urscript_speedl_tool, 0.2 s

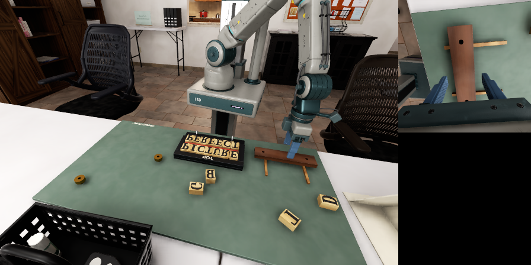R 322 404 488, 0 100 0, -24 0 -97, 67. Base. Camera 476, 1 57 82, 100 -1 0

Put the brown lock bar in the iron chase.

speedl(in_tool([0.003, -0.004, 0.000, 0.00, 0.00, 0.00]), a=5)
rq_move(100)
set_base([0.000, 0.000, 0.00])
